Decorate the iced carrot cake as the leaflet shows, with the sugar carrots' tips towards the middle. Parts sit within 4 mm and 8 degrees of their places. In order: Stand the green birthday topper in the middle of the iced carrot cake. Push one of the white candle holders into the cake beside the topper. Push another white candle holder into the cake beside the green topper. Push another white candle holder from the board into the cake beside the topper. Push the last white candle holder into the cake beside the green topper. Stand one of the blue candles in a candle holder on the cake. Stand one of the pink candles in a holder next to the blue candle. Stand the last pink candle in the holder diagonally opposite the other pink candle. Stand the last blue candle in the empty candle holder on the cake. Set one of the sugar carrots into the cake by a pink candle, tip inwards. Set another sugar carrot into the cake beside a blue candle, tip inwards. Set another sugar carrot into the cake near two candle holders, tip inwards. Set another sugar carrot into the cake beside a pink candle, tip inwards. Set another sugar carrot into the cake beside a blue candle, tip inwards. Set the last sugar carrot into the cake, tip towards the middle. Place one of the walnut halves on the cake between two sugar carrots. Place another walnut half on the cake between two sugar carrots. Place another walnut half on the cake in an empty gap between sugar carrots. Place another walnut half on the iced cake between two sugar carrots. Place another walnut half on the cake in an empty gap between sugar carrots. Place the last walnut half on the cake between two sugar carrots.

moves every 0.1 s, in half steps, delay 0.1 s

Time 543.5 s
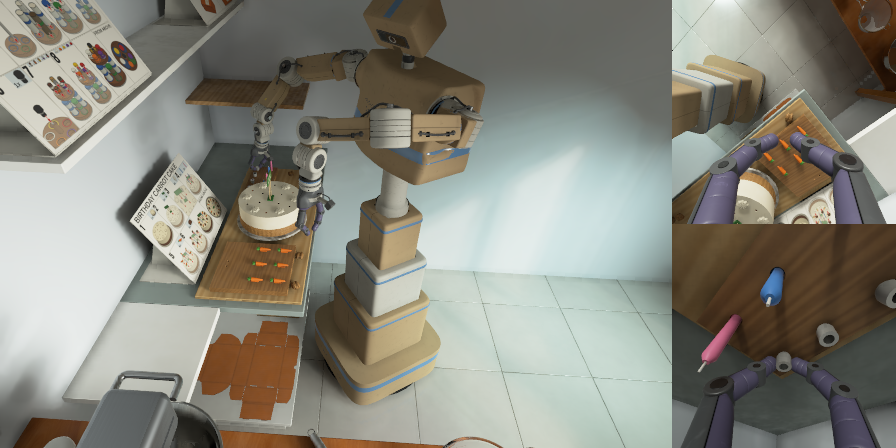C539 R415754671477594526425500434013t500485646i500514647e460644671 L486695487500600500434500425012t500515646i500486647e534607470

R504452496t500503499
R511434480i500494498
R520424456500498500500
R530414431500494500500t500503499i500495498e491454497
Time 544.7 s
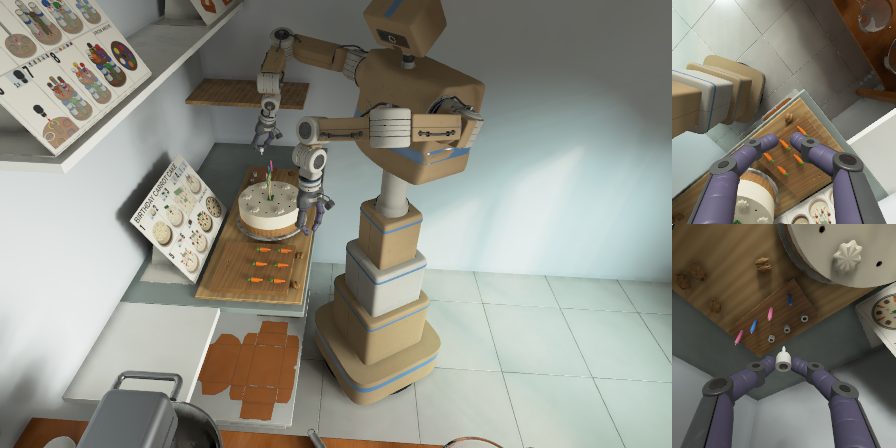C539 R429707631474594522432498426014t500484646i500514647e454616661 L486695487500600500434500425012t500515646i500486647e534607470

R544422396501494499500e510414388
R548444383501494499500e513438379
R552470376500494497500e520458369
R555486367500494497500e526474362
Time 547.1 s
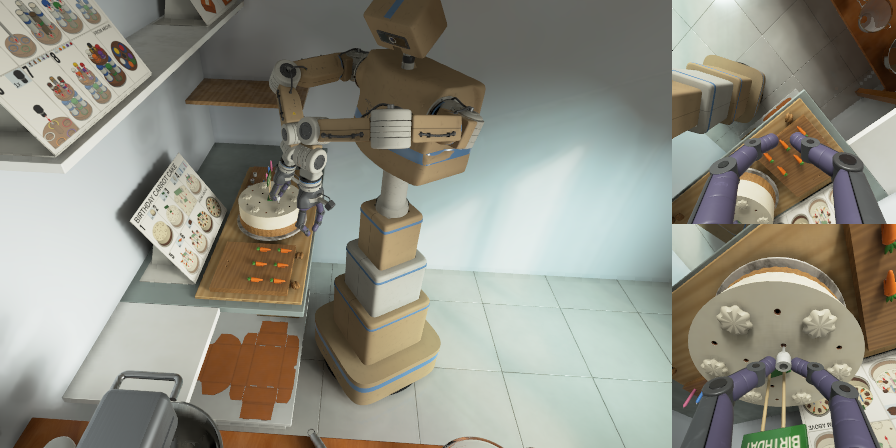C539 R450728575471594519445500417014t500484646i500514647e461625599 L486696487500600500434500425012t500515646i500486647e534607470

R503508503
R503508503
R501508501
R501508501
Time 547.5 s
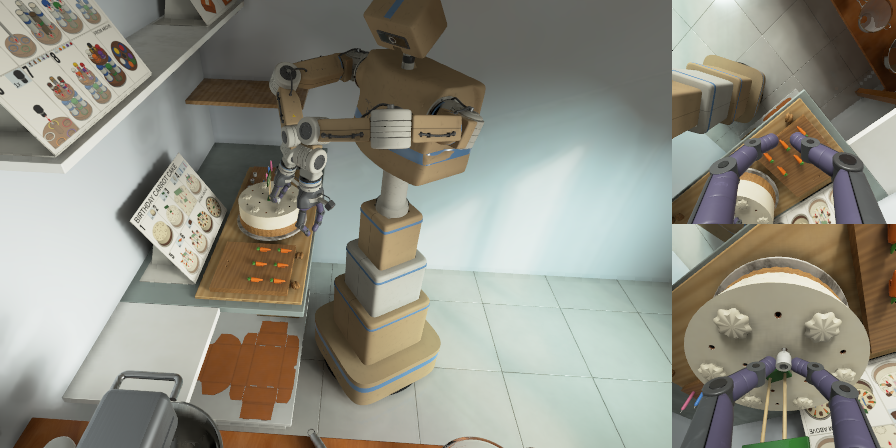C539 R450730575472594519445500417014t500484646i500514647e461627598 L486696487500600500434500425012t500515646i500486647e534607470

R501508501e500520500
R501508501i500497499e497524506
R503504503t500501500i500499500
Rt500498500i500502500
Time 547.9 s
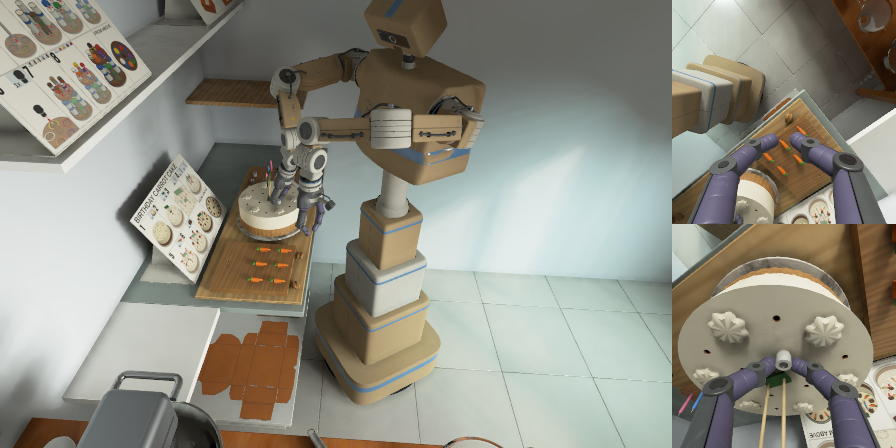C539 R450732575471594519445500417012t500485646i500513647e461630599 L486696487500600500434500425012t500515646i500486647e534606470

Rt500496500i500504500
Rt500494500i500506500
Rt500494500i500506500
hold
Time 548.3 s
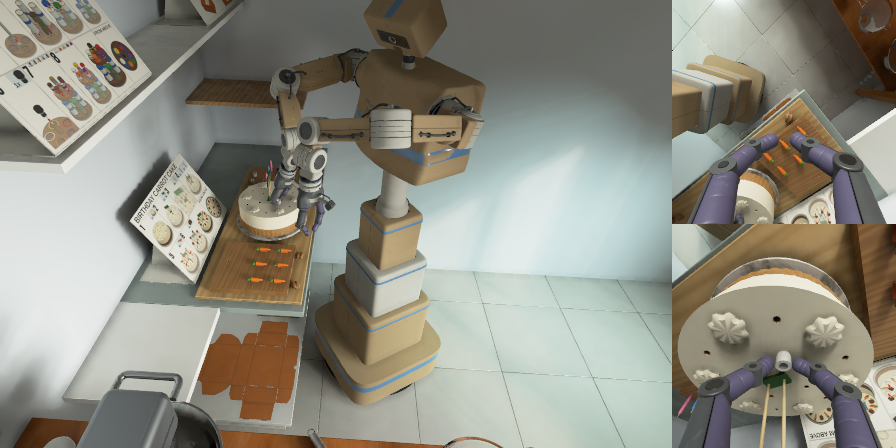C539 R450732575471594519445500416021t500480646i500517647e461630599 L486695487500600500434500425012t500515646i500486647e534606470

Rt500499500
hold
Rt500501500
Rt500501500
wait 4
R500500506
R502500507
hold
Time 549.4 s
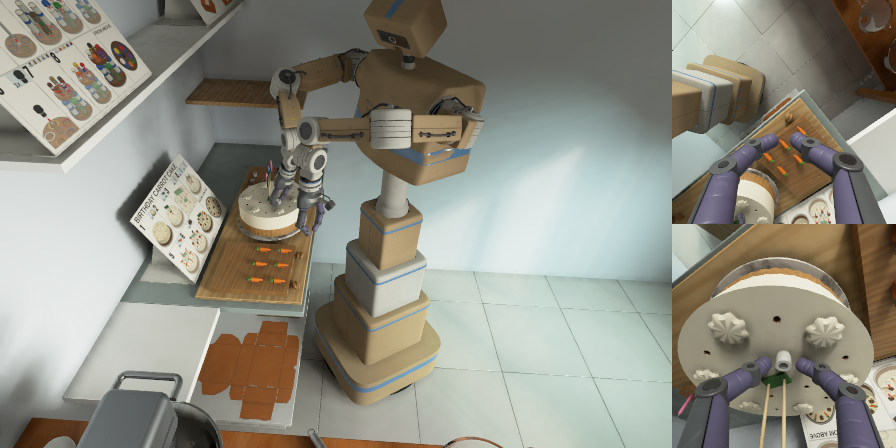C539 R450732575471594519445500416025t500479646i500520647e461630599 L486696487500600500434500425012t500515646i500486647e534606470

hold
hold
R501478501
R509456503t500498500i500502500
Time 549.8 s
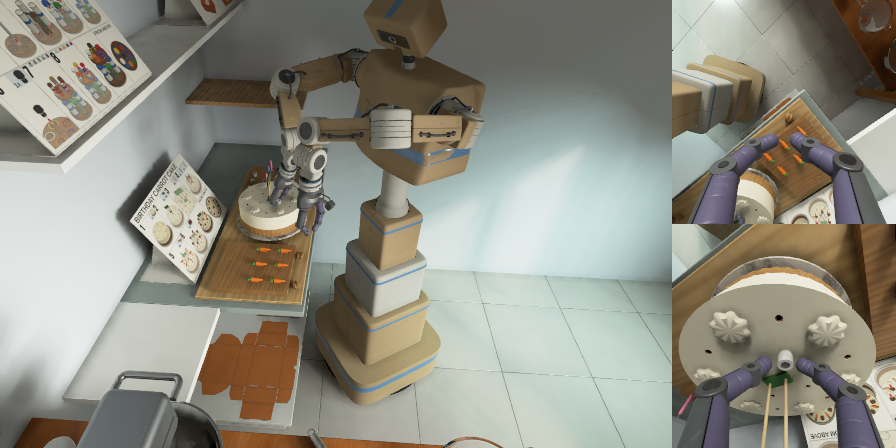C539 R450733575471594519445500416025t500479646i500521647e461630600 L486696487500600500434500425012t500515646i500486647e534607470

R537442505
R562434504e508448488
R553410509498500496500e506416503
R525392521497500492500e501390528
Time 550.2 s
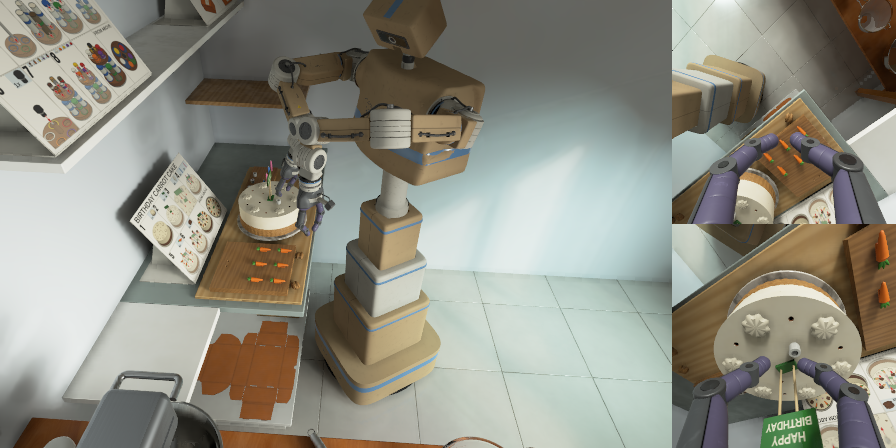C539 R458720575471594518445499416029t500477646i500522647e461623600 L486696487500600500434500425012t500515646i500486647e534607470

R496408560497500489500e479402577
R477444600495502487500e465440615
R468476624494502489500
R465490632496500490500
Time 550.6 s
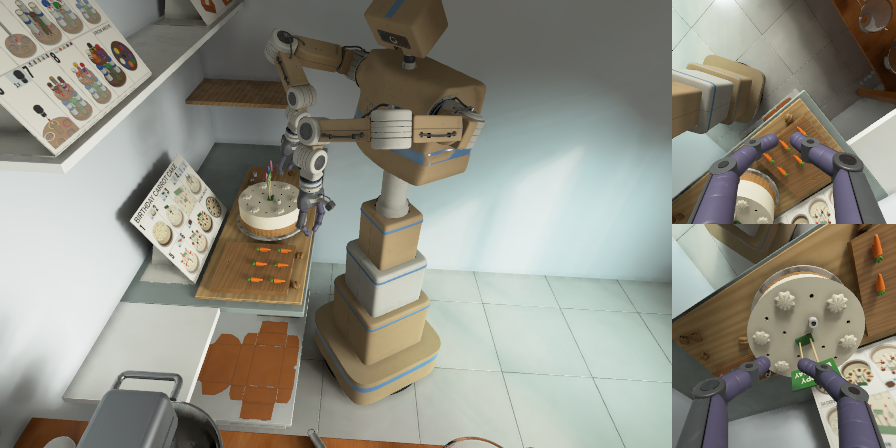C539 R457705589478597514445500416029t500477646i500523647e457605613 L486696486500600500434500425012t500515646i500486647e534607470

R466498631496500490500
R463502628496500490500
R456516621496500490500
R446534612496500490500e522556642
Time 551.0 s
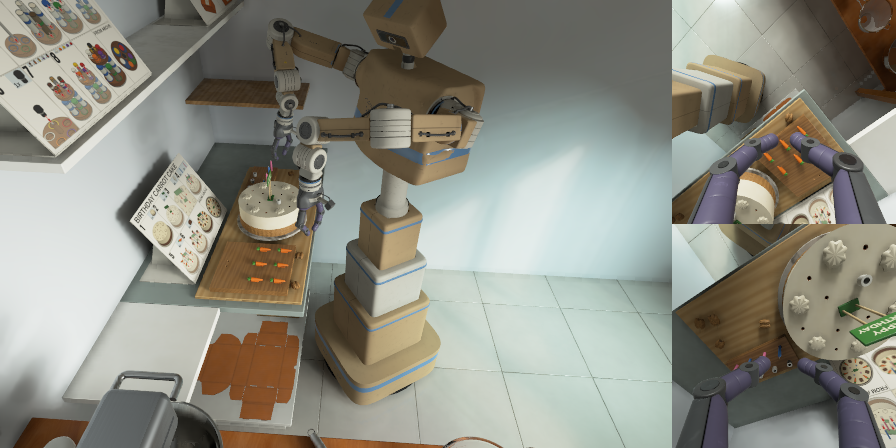C539 R449705615485598509446500416029t500477646i500523647e453605647 L486695487500600500434500425012t500515646i500486647e534607470

R437554598497500492500e522576613
R428568587496500493500e522578579
R425576578496500493500e517572549
R425578575496500493500e508560524
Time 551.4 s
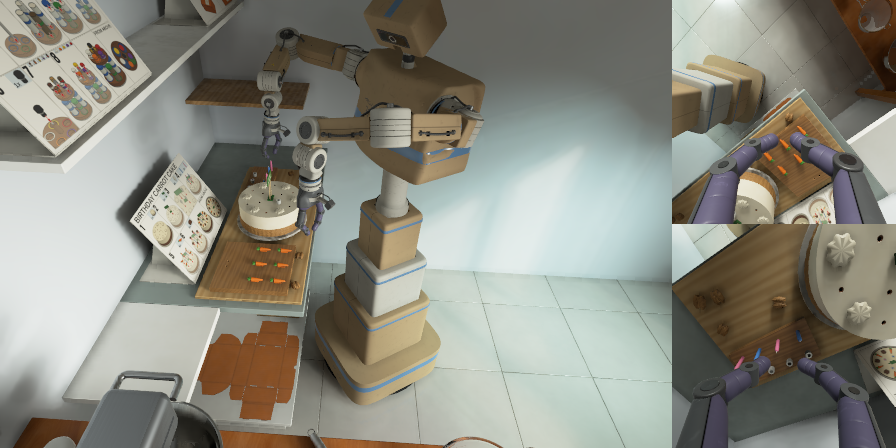C539 R436718635492600506445500416029t500477646i500523647e459618672 L486695487500600500434500425012t500515646i500486647e534606470

R425576572496500493500e500554503 Le496504502
R428574570494500494500
R431574567494500494500
R440564554494498497500
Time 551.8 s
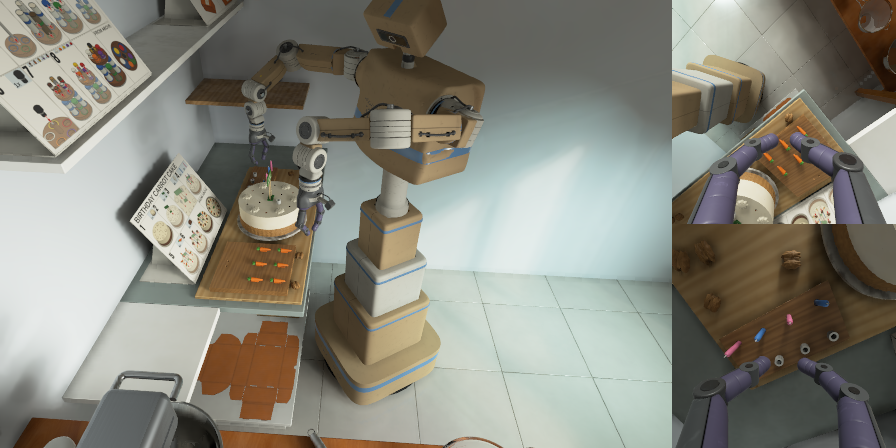C539 R421734651499600502445501417029t500477646i500523647e459630674 L486695487500600500434500425012t500515646i500486647e534607470

R463550531
R485538510
R499522499
R501506496
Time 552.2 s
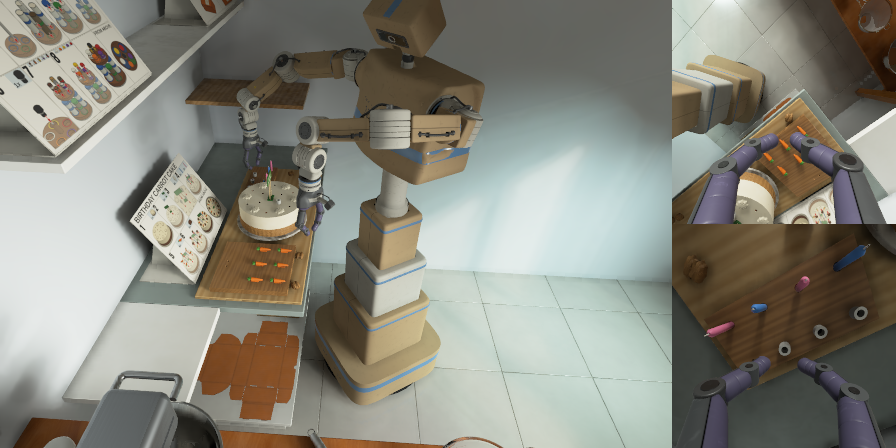C539 R414745658500600500446500416029t500477646i500523647e457638667 L486695487500600500434500425012t500515646i500486647e534607469

hold
R503496497500500500500
hold
hold
hold
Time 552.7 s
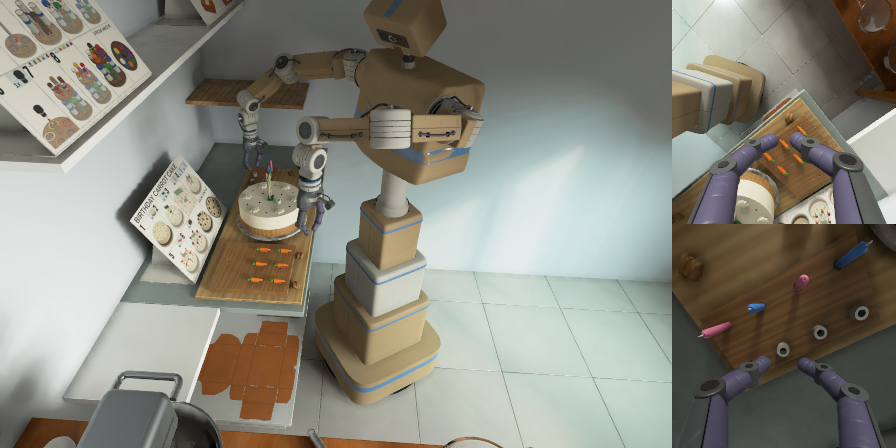C539 R414745657500600500446500416029t500477646i500523647e457639666 L486695487500600500434500425012t500515646i500486647e534607470

hold
R506494497
R504494496
hold
hold
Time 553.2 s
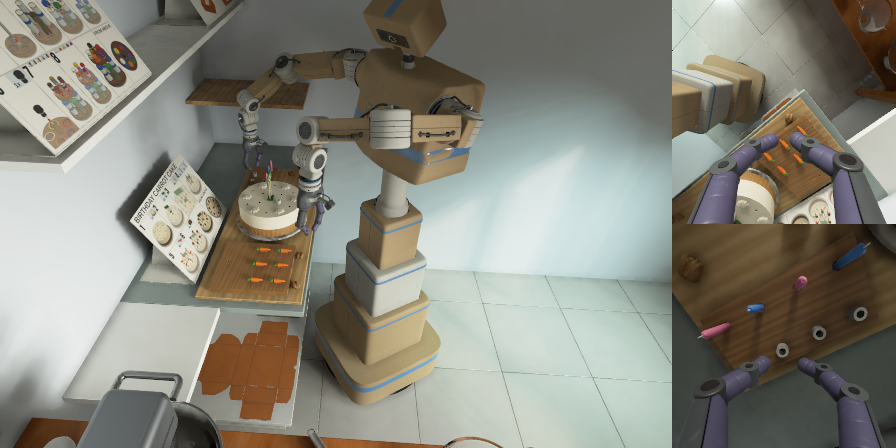C539 R414745657500600500446500416029t500477646i500523647e457639666 L486695487500600500434500425012t500515646i500486647e534607470

hold
R507516498t500502499i500497499
R508536500t500504499i500494498
R507544501t500501500i500498500
R504536501t500503500i500495499
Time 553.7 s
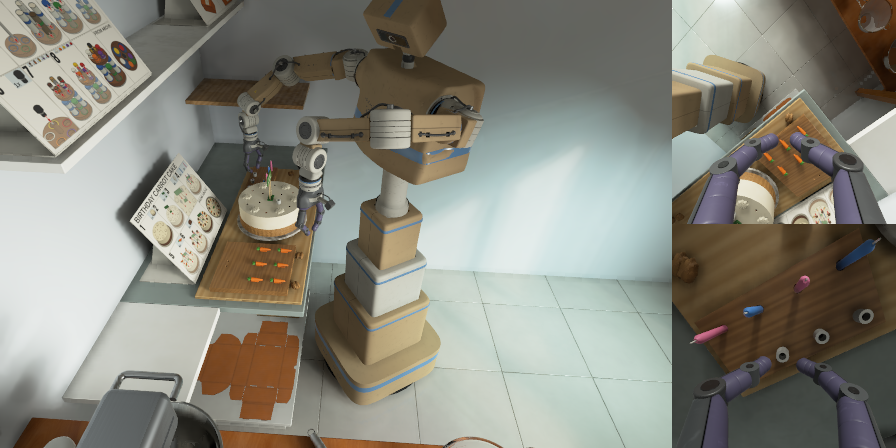C539 R414749657500600500446500416025t500479645i500520646e457642664 L486695487500600500434500425012t500515646i500486647e534607470

R504520498t500500501i500500501
Rt500503499i500495499
R506496500t500501500i500499500
Rt500503499i500496499
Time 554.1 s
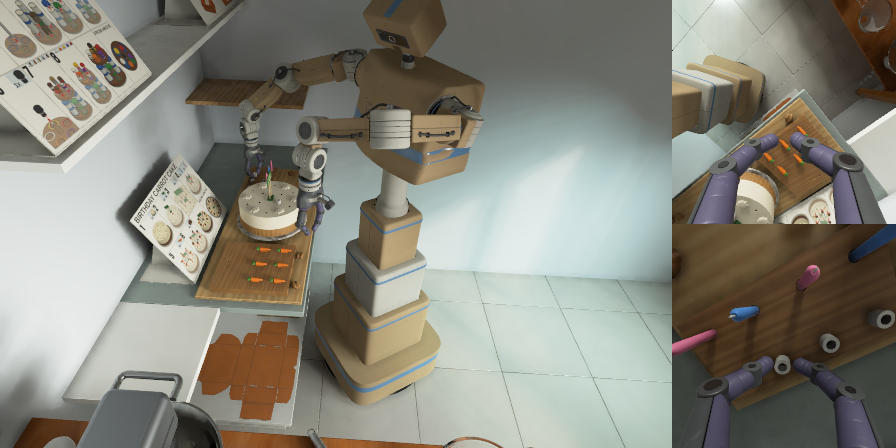C539 R414755657500600500446500416019t500481645i500516645e457647661 L486695487500600500434500425012t500515646i500486647e534607470

Rt500503501i500498501
hold
Rt500503501i500498501
Rt500499500i500496500
